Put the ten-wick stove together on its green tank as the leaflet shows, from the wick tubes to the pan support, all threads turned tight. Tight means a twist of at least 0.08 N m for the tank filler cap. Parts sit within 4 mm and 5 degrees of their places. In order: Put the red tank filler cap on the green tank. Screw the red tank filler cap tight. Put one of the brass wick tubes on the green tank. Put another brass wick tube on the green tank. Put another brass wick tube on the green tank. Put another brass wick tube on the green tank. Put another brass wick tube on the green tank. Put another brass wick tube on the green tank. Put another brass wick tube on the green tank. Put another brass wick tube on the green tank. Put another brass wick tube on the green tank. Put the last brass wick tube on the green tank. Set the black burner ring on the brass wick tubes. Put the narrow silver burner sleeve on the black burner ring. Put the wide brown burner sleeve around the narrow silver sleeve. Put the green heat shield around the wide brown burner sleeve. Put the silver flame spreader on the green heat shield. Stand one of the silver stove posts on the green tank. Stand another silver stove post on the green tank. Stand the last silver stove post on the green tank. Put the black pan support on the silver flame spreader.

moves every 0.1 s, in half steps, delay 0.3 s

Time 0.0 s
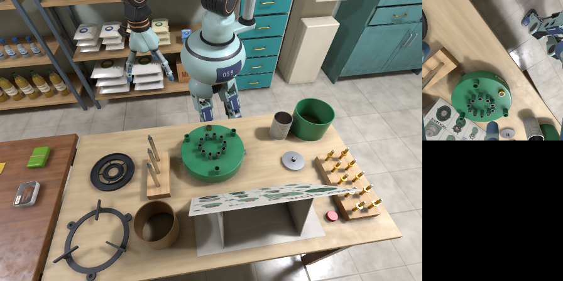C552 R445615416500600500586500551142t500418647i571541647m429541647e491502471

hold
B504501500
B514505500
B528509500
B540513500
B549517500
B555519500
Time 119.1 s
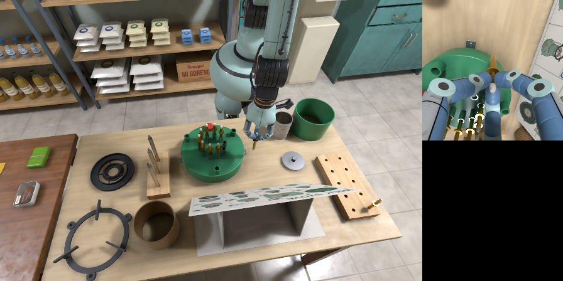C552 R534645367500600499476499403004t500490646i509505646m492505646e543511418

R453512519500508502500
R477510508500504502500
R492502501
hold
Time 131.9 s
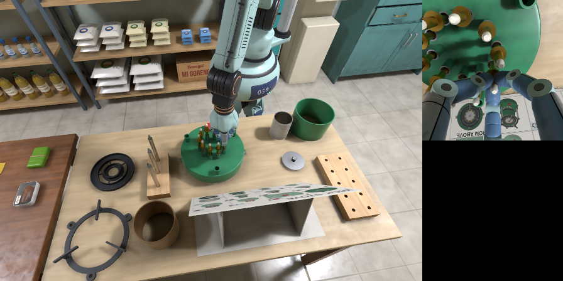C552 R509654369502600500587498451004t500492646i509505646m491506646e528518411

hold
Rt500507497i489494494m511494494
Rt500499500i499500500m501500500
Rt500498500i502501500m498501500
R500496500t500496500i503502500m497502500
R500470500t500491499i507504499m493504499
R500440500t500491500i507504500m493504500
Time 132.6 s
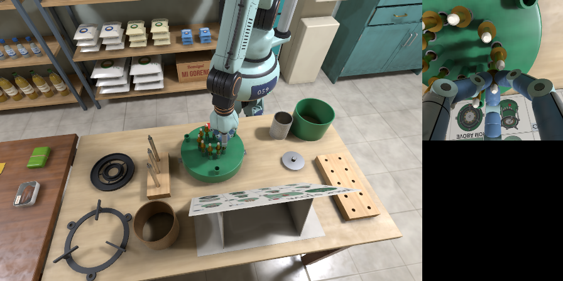C552 R509654369502600500587498451006t500490647i510506647m490506647e528518411

R500428502i504503500m495502500
R500432500
R500458498
hold
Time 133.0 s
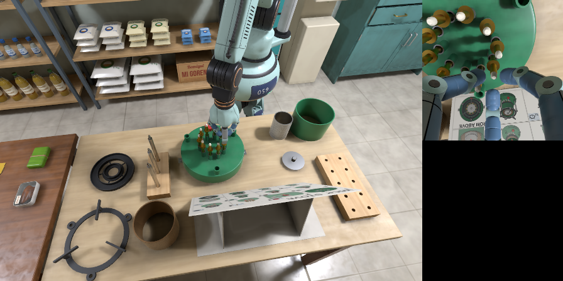C552 R509646369502600500587498451022t500481646i517510647m484510646e530515415

hold
hold
R500500502
B499498500
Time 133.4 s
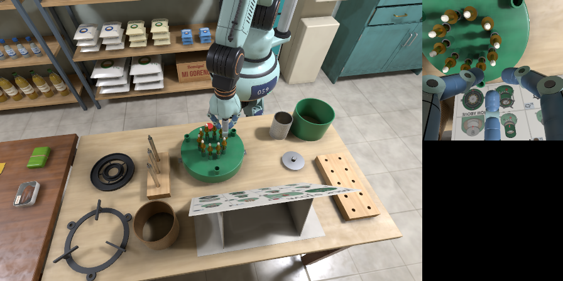C552 R509638369502600500587498451024t500480646i517510647m482510647e532510421

B498494500
B496490500
B494486500
B493482500
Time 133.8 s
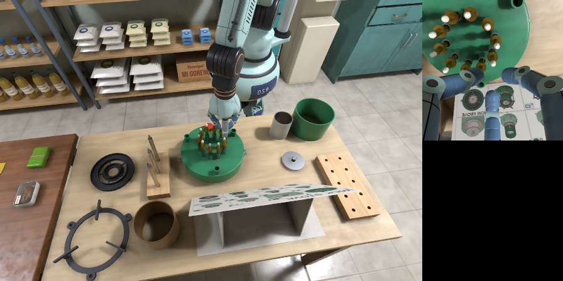C552 R508638369502600500587498451024t500480646i517510647m482510647e532510421

B491479500
B490475500
B489472500
B488469500
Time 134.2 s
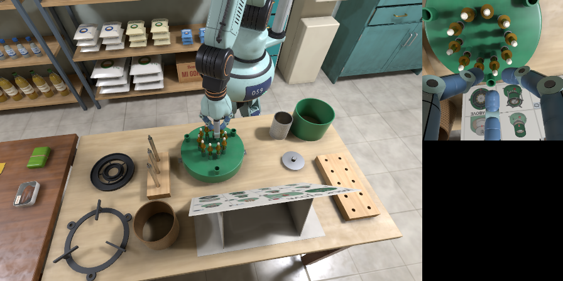C552 R501638368502600500587498451024t500480646i517510647m482510647e525510420

B487467500
B486466500
R500500500 B485464499
B485463499
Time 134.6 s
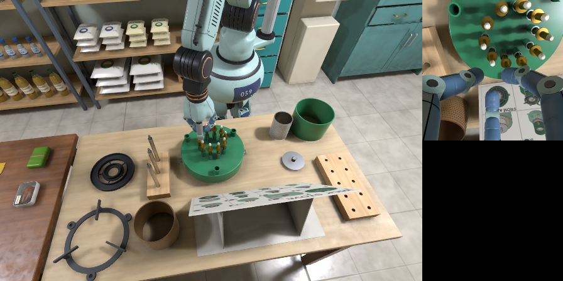C552 R488638365502600500587498451024t500480646i517510647m482510647e513510418

B485462500
B484461500
B484462500
B485463500
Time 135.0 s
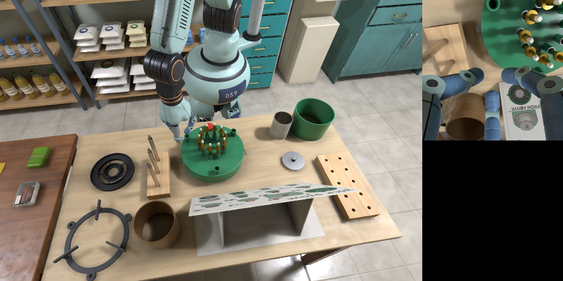C552 R471638363502600500587498451024t500480646i517510647m482510647e496510415

B486464500
B486466500
B487468500
B488471500
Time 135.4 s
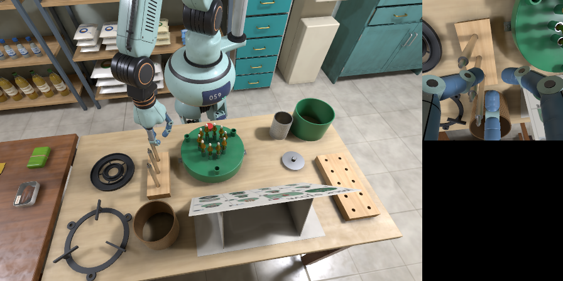C552 R453638360502600500587498451024t500480646i517510647m482510647e478510412

B490474500
B491476500
B492480500
B493483500
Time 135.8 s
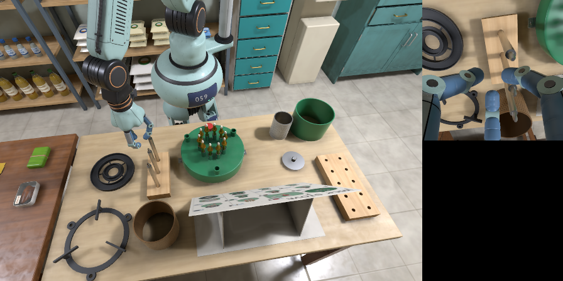C552 R438638357503600500587498451024t500480646i517510647m482510647e463510410

B495488500
B496492499
B498496499
hold
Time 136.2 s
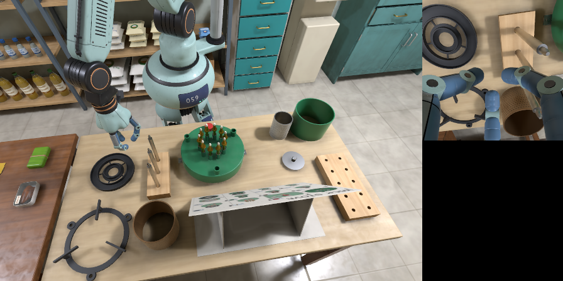C552 R429638356503600500587498451024t500480646i517510647m482510647e453510408

hold
R492486500500502500500t500494500i506503500m495503500
R480478500500506500500t500482500i516509500m484509500
R459502499500512502500t500483500m485509500
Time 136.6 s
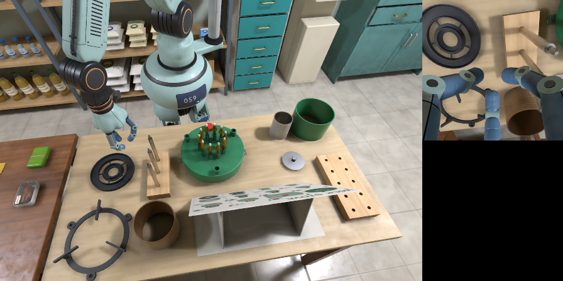C552 R427638356502600500587498451024t500480646i517510647m482510647e451510408

R441532499500518502500
R428558497500520502500
R426574497500520502500
R433586500498520502500
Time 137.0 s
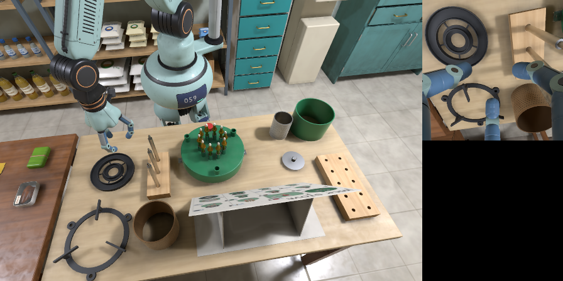C552 R421638356502600500584499445056t500463646i531518647m469518647e449510408

R443594500499516504500
R459598499501512504500
R471600499500508502500
R484586499498504502500
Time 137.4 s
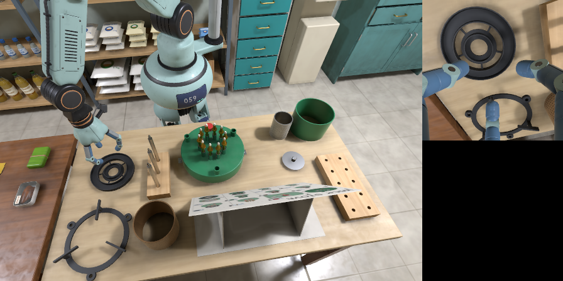C552 R406655356501600500575499433061t500461646i533519647m467519647e437520399

R494564499
R500534500
hold
R500500500500502500500
